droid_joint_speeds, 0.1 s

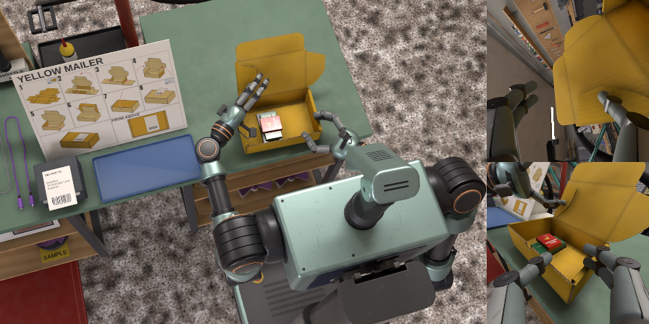R joints -31 -3 118 69 -39 2, 423 -89 921, 77 58 -25, 63 -76 18, 46, tips 0 -32 145, 12 31 147, -12 31 147. L joints -3 -2 99 89 -49 -108, 549 51 1016, 65 -75 8, 32 18 -93, 92, tips 0 55 145, 12 -54 147, -12 -54 147. Torso joints 769. Base. Camera -186 351 2583, 31 -12 -94, -27 -96 4

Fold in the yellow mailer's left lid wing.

[0.00, 0.00, 0.00, 0.00, 0.00, 0.00, 0.60, 0.000, 0.000, 0.000, 0.000, 0.000, 0.000, 0.000, 0.000, 0.000, 0.00, 0.00, 0.00, 0.00, 0.00, 0.00, 0.21, 0.000, 0.000, 0.000, 0.000, 0.000, 0.000, 0.000, 0.000, 0.000, 0.000, 0.000, 0.000, 0.00]
